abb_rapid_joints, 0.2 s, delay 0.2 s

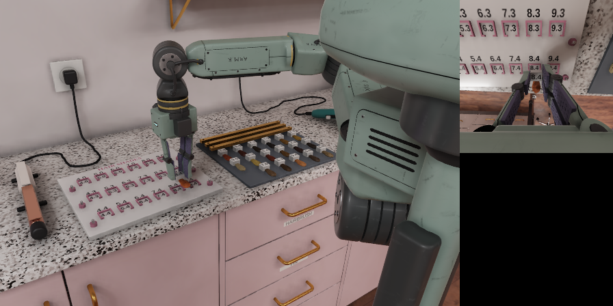R joints 47 110 -84 111 -69 89 65, 661 86 64, -1 -1 -100, -1 -100 1, 21. Torso joints 566. Base. Camera 0 416 476, 73 -52 -45, -58 -82 1
MoveAbsJ [47.3,109.7,-83.9,111.4,-69.1,88.8,65.2], vmax, fine, tool0;
g_MoveTo 21.1;
Set_torso [565.6];
Set_base [0.0,0.0,0.0];

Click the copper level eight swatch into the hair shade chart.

MoveAbsJ [46.8,108.8,-85.0,111.7,-70.2,87.6,65.2], vmax, fine, tool0;
g_MoveTo 11.6;
Set_base [-0.1,-0.1,0.0];
